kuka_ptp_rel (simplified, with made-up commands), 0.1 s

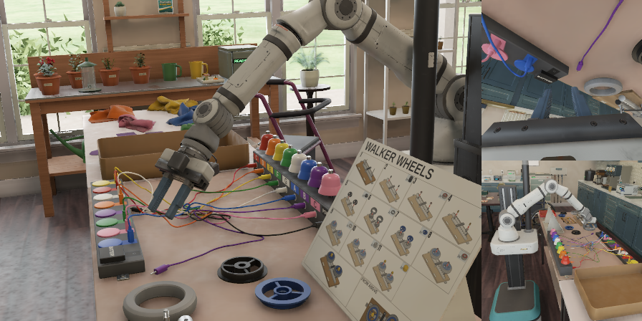R joints -99 50 82 70 18 76, -120 752 909, -38 58 -72, -69 -70 -20, 34. Torso joints 492. Base. Camera -1252 827 1302, 95 -20 -26, -22 -97 -4

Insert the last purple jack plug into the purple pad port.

PTP_REL {A1 -0.57, A2 0.12, A3 -0.22, A4 0.84, A5 0.19, A6 2.68}
